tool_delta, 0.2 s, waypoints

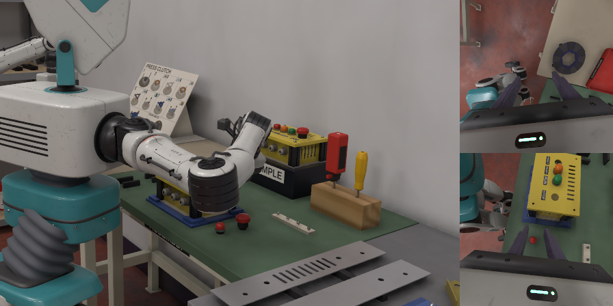R -12 522 1379, -31 86 41, 80 0 59, 41. L -509 429 1756, 0 100 0, 50 0 87, 84. Base. Camera 598, 1 27 96, 100 -3 0

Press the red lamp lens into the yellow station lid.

R479497503500499500500 L500500501 B500500500
